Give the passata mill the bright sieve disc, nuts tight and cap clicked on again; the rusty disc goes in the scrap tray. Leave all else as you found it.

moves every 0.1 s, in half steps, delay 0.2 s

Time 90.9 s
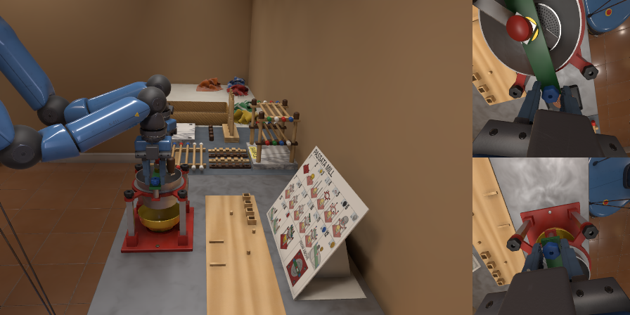C521 R448615487500600500401500489036e385574440 L443616533500600500407500537036e366577522

R501500497500400500500 L500498500500400500500
R499500498500396500500 L500498500500398500500
R500498500500396500500 L500500500500396500500
R500498500500396500500 L500500500500396500500
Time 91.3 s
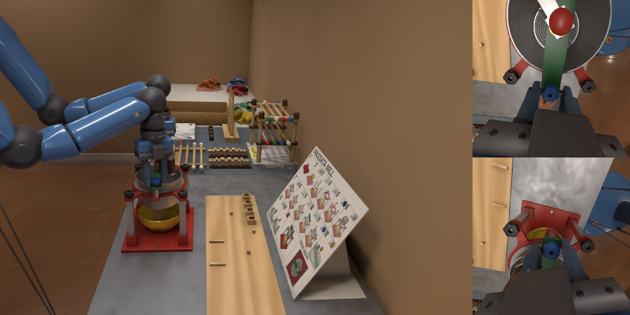C521 R448616486500600500425500434036e385574440 L443615533500600500403500477036e366577522

R500500500500398500500 L500500500500398500500
R500500500500398500500 L500500500500398500500
R500500500500396500500 L500500500500396500500
R500498500500396500500 L500498500500396500500
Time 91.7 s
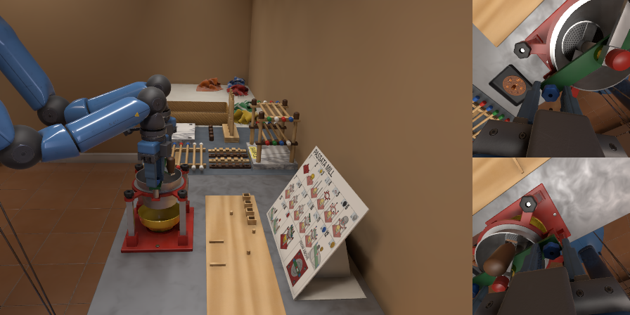C521 R448616486500600500494500400036e385574440 L443616533500600500447500415036e366577522

R500500500500398500500 L500498500500398500500
R500500500500398500500 L500500500500398500500
R497500499500396500500 L500500500500396500500
R497498499500396500500 L500500500500396500500
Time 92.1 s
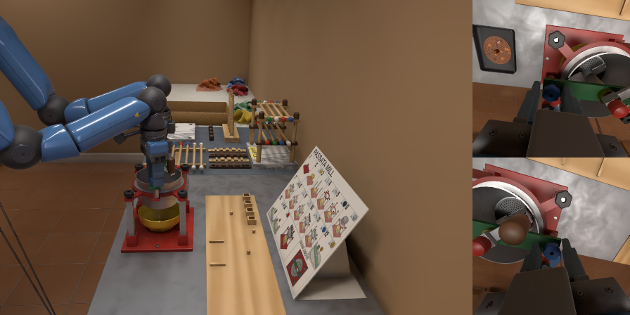C521 R448616486500600500566500425036e385574440 L443615533500600500522500403036e367576522

R500498500500396500500 L499500498500398500500
R500500500500398500500 L497500499500398500500
R500500500500398500500 L498500501500396500500
R500500500500398500500 L500498500499396498500
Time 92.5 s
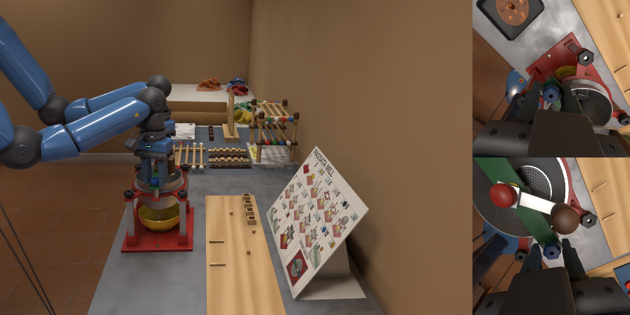C521 R448616486500600500600500504036e385574440 L443616533500600500590500455036e367576522

R500498500500396500500 L500498500499396498500
R500500500500396500500 L500500500500398500500
R500500500500396500500 L500500500500398500500
R499500498500398500500 L500500500500398500500
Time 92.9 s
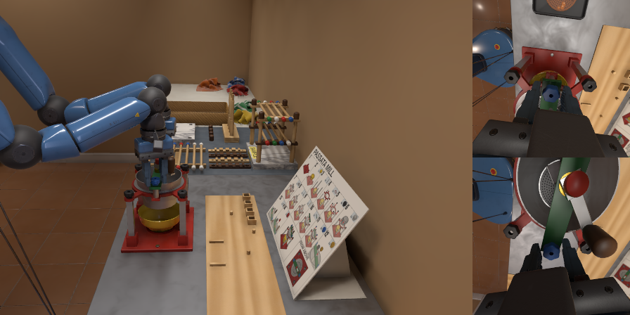C521 R448615486500600500575500566036e385574440 L443616533500600500597500523036e367576522

R497500499502398499500 L500500500500396500500
R498500501502404499473 L500498500500402500473
R500498500500440500500 L499498498500440500500
R500498500500478500500 L500500500500478500500
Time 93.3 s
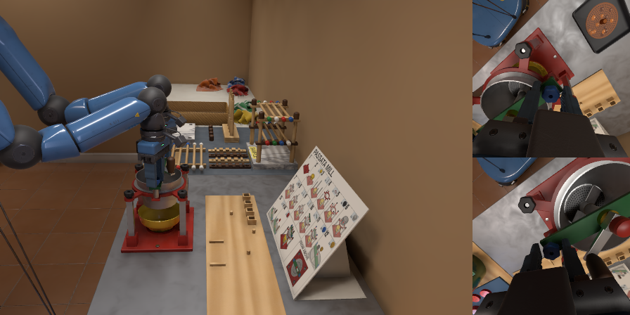C521 R448616486500600500499500600036e385574440 L444616533500600500546500589036e367576522

L498500501
hold
hold
hold
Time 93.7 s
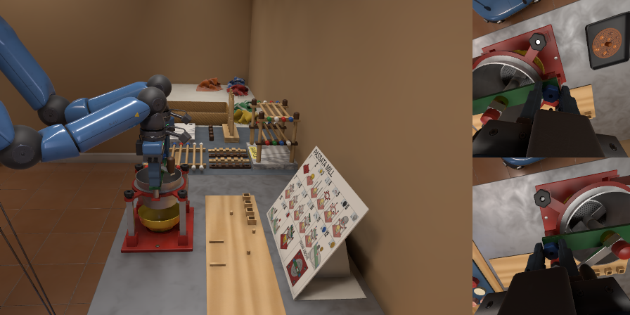C521 R448615486500600500489500599025e385574440 L443616533500600500537500593025e367576522

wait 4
R500502500
hold
hold
R500502500500546500500 L500500500500546500500
R500502500500592500500 L500500500500594500500
R500502500500608500500 L500500500500608500500
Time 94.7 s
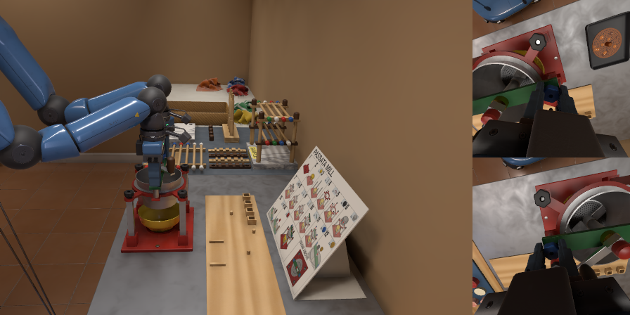C521 R448615486500600500503500600025e385574440 L443616533500600500550500587025e367576522

R500502500500610500500 L500500500500608500500
R500502500500610500500 L500500500500610500500
R500502500500610500500 L500500500500610500500
R500502500500612500500 L498500501500610500500
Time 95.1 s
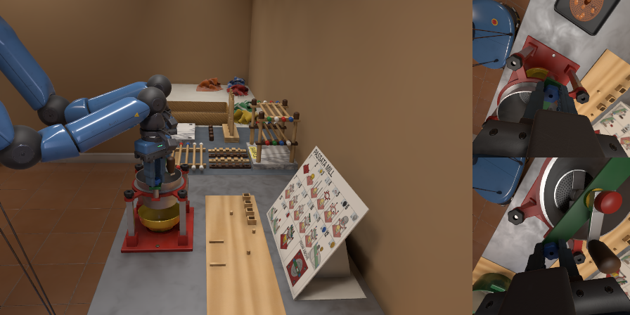C521 R448616486500600500581500558025e385574440 L444616533500600500599500512025e367576522

R498502501500612500500 L498500501500610500500
R500502500500610500500 L500500500500610500500
R500502500500610500500 L500500500500610500500
R500502500500612500500 L500500500500610500500
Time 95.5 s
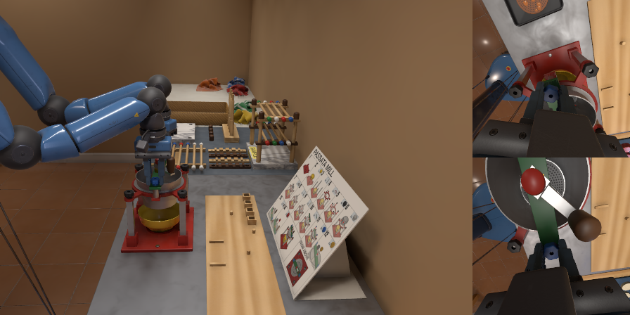C521 R448616486500600500599500489025e385574440 L444616533500600500582500443025e367576522

R500502500500612500500 L500498500500610500500
R498502501500610500500 L498498501500610500500
R498502501500610500500 L498498501500608500500
R498502501500610500500 L500498500500608500500
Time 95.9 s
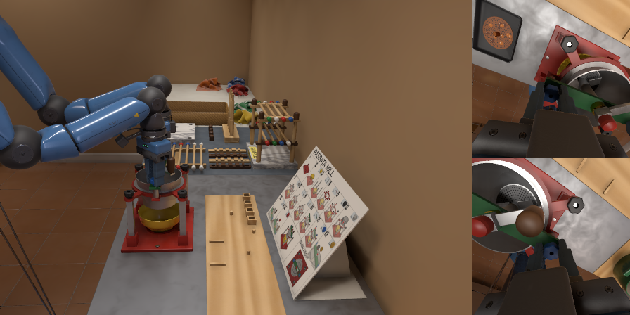C521 R448616486500600500559500419025e385574440 L444616533500600500512500401025e367576522

R498502501500612500500 L500498500500610500500
R498502501500612500500 L500498500500610500500
R498502501500610500500 L500498500500610500500
R498502501500610500500 L498498501500610500500
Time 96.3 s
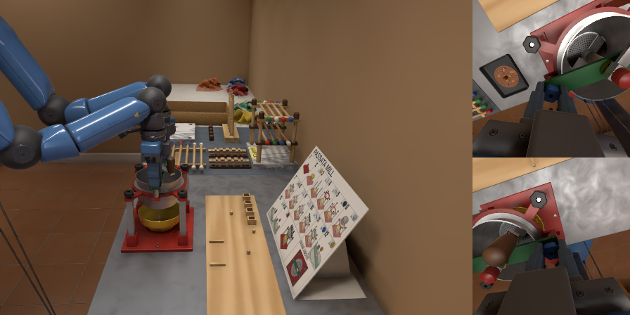C521 R448616486500600500479500402025e385574440 L444616533500600500435500424025e367576522

R498502501500610500500 L498498501500610500500
R498502501500610500500 L498498501500610500500
R498502501500612500500 L498498501500610500500
R498502501500612500500 L500498500500610500500
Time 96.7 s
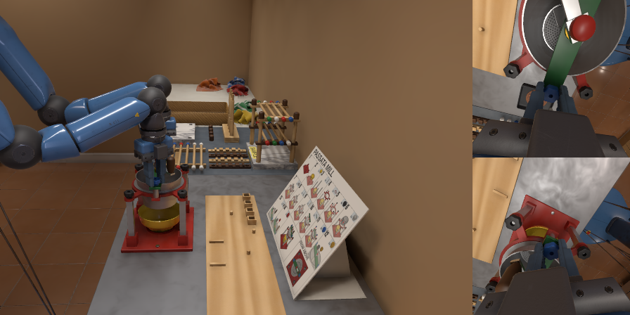C521 R448616486500600500414500449025e385574440 L443616533500600500400500497025e367576522

R498502501500604500511 L500498500500602500511
R498502501500566500500 L500498500500564500500
L500498500500524500500
R500500500500504500500
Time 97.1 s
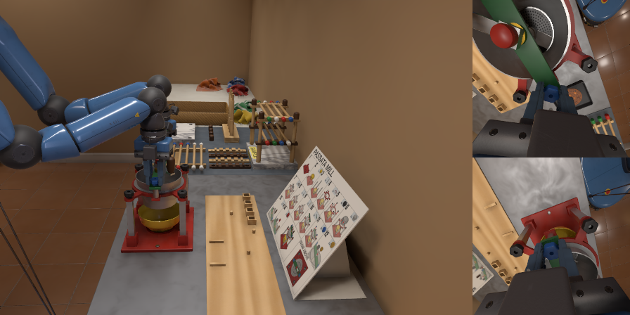C521 R448616486500600500402500517036e385574440 L444616533500600500422500562036e367576522

R500498500500494500500 L498500501500492500500
R500498500502458499500 L497500499500456500500
R500500500502418499500 L499500498500418500500
R500500500500400500500 L500500500500400500500
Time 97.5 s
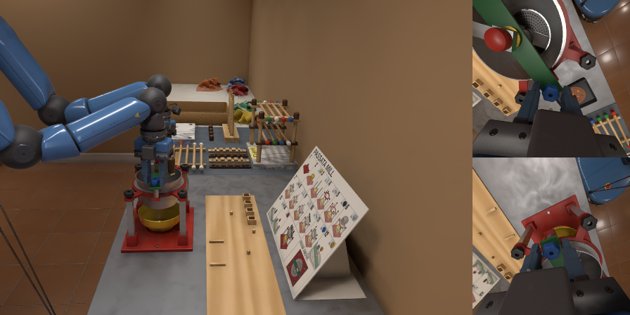C521 R448616486500600500400500496036e385574440 L443616533500600500410500543036e367576522

R500498500500398500500 L500500500500398500500
R500498500500396500500 L500500500500396500500
R500500500500396500500 L500500500500396500500
R500500500500396500500 L500500500500398500500
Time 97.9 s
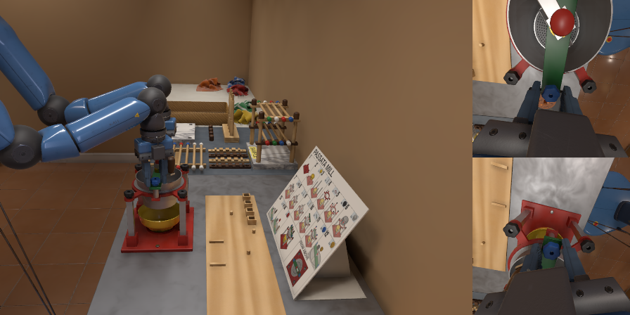C521 R448616486500600500425500434036e385574440 L443616533500600500403500477036e367576522

R500500500500396500500 L500498500500398500500
R500500500500398500500 L498498501500396500500
R498500501500398500500 L498500501500396500500
R497498499500396500500 L499500498500396500500
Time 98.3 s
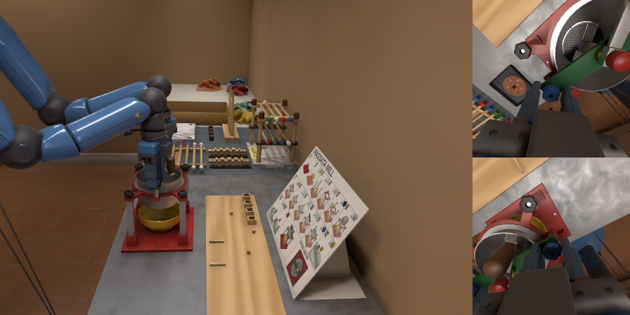C521 R448616486500600500494500400036e385574440 L444616533500600500447500415036e367576522

R499498498500396500500 L499500498500398500500
R500500500500398500500 L500498500500398500500
R500500500500398500500 L500498500500396500500
R500500500500396500500 L500500500500396500500
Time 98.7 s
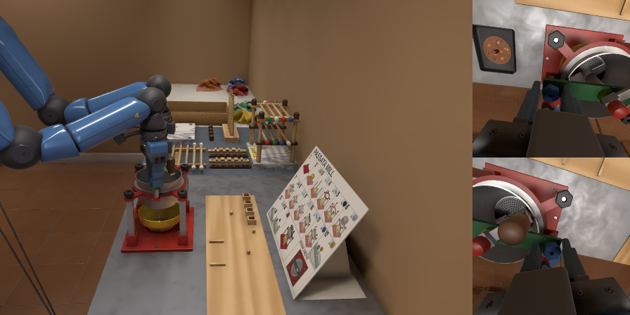C521 R448616486500600500573500432036e385574440 L443616533500600500532500405036e367576522

R500500500500396500500 L500500500500398500500
R500498500500398500500 L500500500499398498500
R500498500500398500500 L498500501499396498500
R500500500500396500500 L498500501500396500500
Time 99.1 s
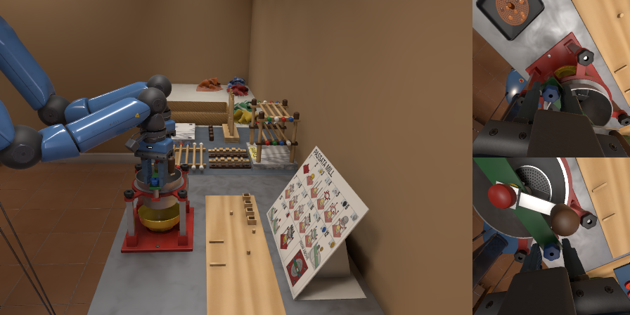C521 R448616486500600500600500503036e385574440 L444616533500600500590500456036e367576522

R498500501500396500500 L500498500500398500500
R498500501502398499500 L499498498500398500500
R499500498502398499500 L499500498500396500500
R499498498500396500500 L500500500500396500500
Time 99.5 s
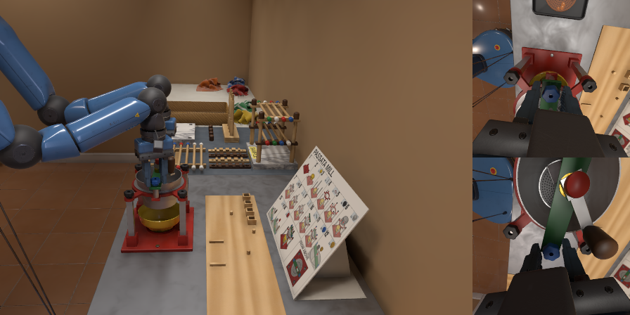C521 R448616487500600500568500573036e385574440 L443616533500600500595500532036e366577522

R500498500500404500473 L500498500500404500473
R500500500500440500500 L500498500500440500500
R500500500500478500500 L500500500500478500500
hold
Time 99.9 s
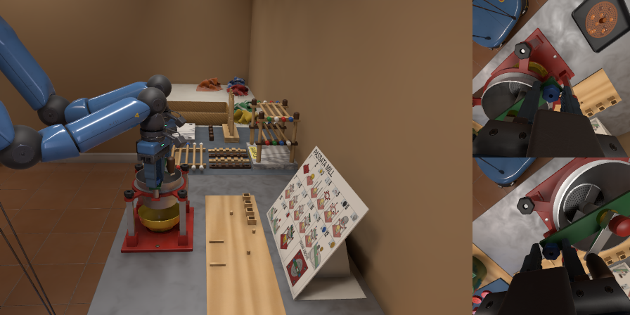C521 R448616486500600500520500598036e385574440 L443616533500600500564500577036e367576522

hold
hold
hold
hold
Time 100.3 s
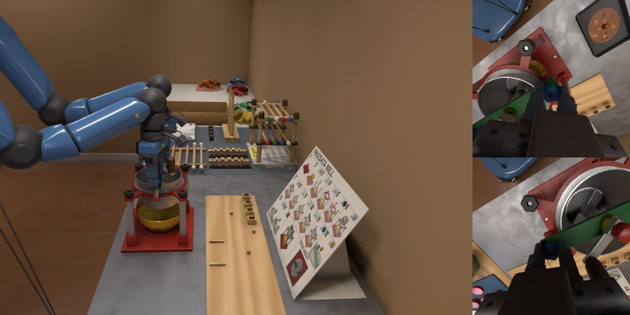C521 R448616486500600500518500598025e385574440 L444616533500600500563500578025e367576522

hold
R500500500500546500500 L500500500500546500500
R500500500500592500500 L500500500500592500500
R500500500500608500500 L498498501500608500500
R500500500500610500500 L498498501500610500500
R500500500500610500500 L500498500500610500500
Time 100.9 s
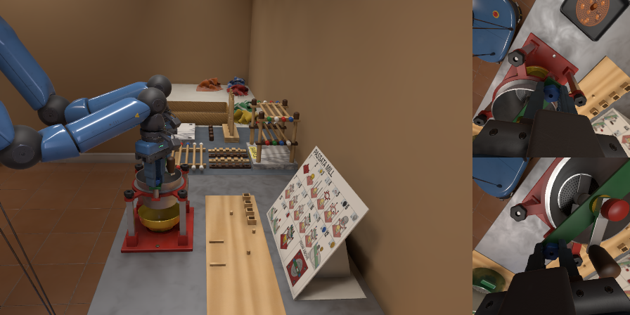C521 R448616486500600500567500574025e385574440 L444616533500600500594500534025e367576522

R500500500500610500500 L500498500500610500500
R500500500500610500500 L500498500500610500500
R500498500500610500500 L500498500500610500500
R500498500500608500500 L500498500500608500500
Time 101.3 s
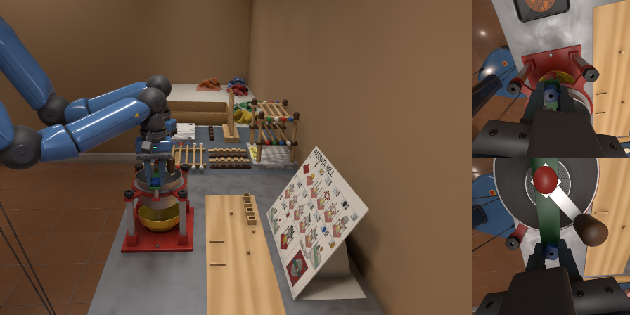C521 R448616486500600500600500500025e385574440 L444616533500600500588500453025e367576522

R498498501500610500500 L500498500500610500500
R498498501500610500500 L498498501500610500500
R498498501500610500500 L500498500500610500500
R498498501500610500500 L500498500500610500500
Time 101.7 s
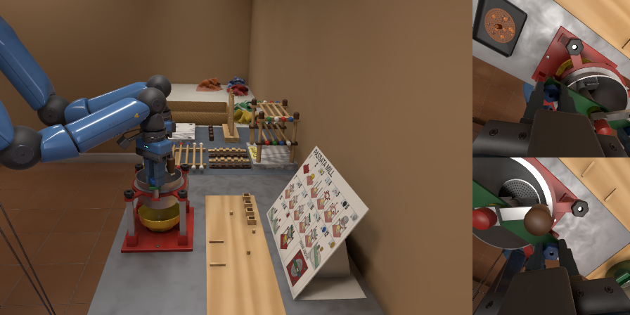C521 R448616486500600500568500426025e385574440 L444616533500600500525500403025e366577522

R498498501500610500500 L500498500500610500500
R498498501500608500500 L500498500500610500500
R498498501500610500500 L500498500500610500500
R498498501501610502500 L499498498500608500500
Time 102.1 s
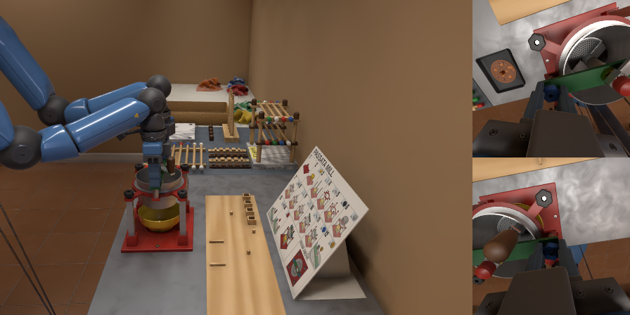C521 R448616486500600500491500400025e385574440 L444616533500600500445500417025e366577522

R498498501501610502500 L499498498500608500500
R498498501500610500500 L500498500500610500500
R498498501500608500500 L499498498500610500500
R498498501500608500500 L497498499500610500500
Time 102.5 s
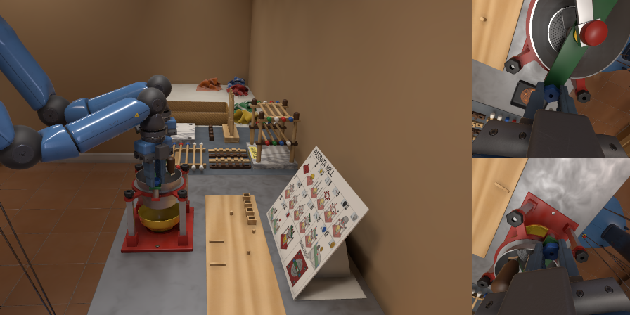C521 R448616486500600500420500440025e385574440 L444616533500600500401500484025e367576523

R498498501500610500500 L498498501500610500500
R498498501500610500500 L498498501500610500500
R498498501502602499511 L499498498500602500511
R500498500502564499500 L499498498500564500500
